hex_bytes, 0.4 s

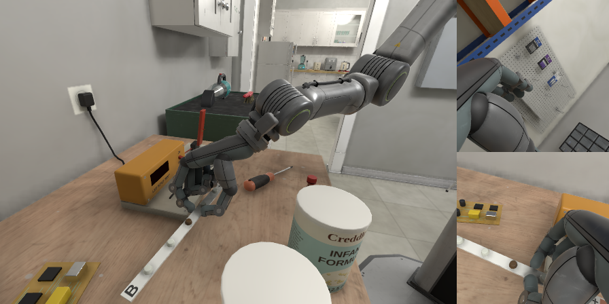R -52 267 302, -17 91 -37, -95 -4 32, 4, tips 21 38 129, 22 68 130, 8 54 74, -12 51 67, -26 50 60. L 483 59 -173, -98 -17 6, -2 42 91, 114, tips 18 13 147, 25 -124 148, 5 -124 149, -15 -125 145, -33 -123 122. Camera 315, 1 42 91, 100 -3 0

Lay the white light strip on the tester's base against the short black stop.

40F93B63A7D182C724FFF800800800800800800800800800800800800800800800806804800800800800000800800800800800800800800800800800800800800800
